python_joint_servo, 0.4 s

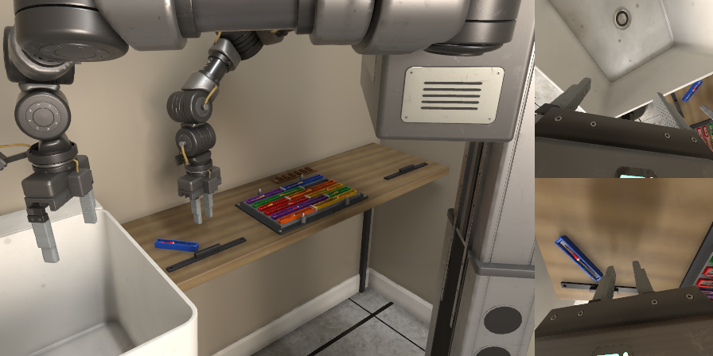R joints 77 21 -122 82 -52 -7 -2, 505 -213 53, 0 0 -100, -44 -90 0, 31. L joints 92 15 -112 71 -70 9 147, 608 176 225, 0 0 -100, 0 -100 0, 110. Torso joints 844. Base. Camera 200 752 597, 13 -91 -41, -99 -13 -2
right.servo_j([1.340, 0.369, -2.132, 1.434, -0.910, -0.129, -0.028])
right.gripper.move(0.031)
left.servo_j([1.605, 0.259, -1.959, 1.232, -1.222, 0.154, 2.565])
left.gripper.move(0.110)
torso.move(0.844)
base.move(0.000, 0.000, 0.000)

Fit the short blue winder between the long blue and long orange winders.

right.servo_j([1.349, 0.142, -2.210, 1.143, -0.876, 0.057, -0.361])
left.servo_j([1.604, 0.257, -1.959, 1.231, -1.222, 0.154, 2.566])
